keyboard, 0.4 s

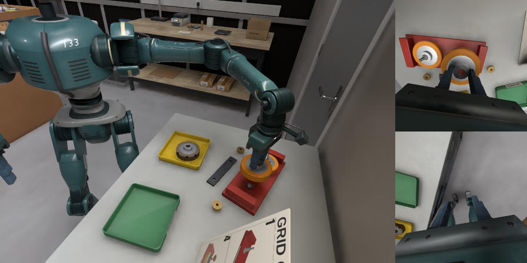R -436 377 283, -1 100 0, -97 -1 -25, 51. L 203 442 429, 0 100 1, -72 1 -69, 35. Base. Camera 583, 3 61 79, 100 -4 0

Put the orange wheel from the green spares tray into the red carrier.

L> a1 f7 x35
